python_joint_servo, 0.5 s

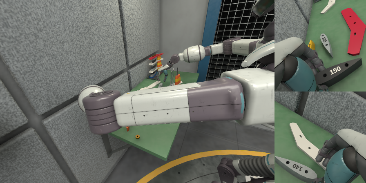R joints 104 58 -94 83 87 -39 10, 839 -364 872, -4 11 -99, 95 31 0, 41, tips 21 28 154, 34 89 155, 9 89 155. L joints 107 42 -103 64 128 -48 -54, 858 261 826, -10 -6 -99, -52 86 0, 30, tips 22 -31 153, 33 -81 155, 9 -82 154. Torso joints 456. Base. Camera 137 640 1422, 65 -59 -49, -70 -71 -8
right.servo_j([1.823, 1.017, -1.642, 1.457, 1.512, -0.672, 0.168])
right.gripper.move(0.041)
right.move_thumb(0.021, 0.028, 0.154)
right.move_index(0.034, 0.089, 0.155)
right.move_middle(0.009, 0.089, 0.155)
left.servo_j([1.861, 0.739, -1.791, 1.120, 2.232, -0.838, -0.936])
left.gripper.move(0.030)
left.move_thumb(0.022, -0.031, 0.153)
left.move_index(0.033, -0.081, 0.155)
left.move_middle(0.009, -0.082, 0.154)
torso.move(0.456)
base.move(0.000, 0.000, 0.000)

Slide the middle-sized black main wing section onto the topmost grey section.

right.move_thumb(0.021, 0.027, 0.154)
left.gripper.move(0.026)
left.move_thumb(0.022, -0.037, 0.151)
left.move_index(0.033, -0.077, 0.154)
left.move_middle(0.009, -0.077, 0.154)
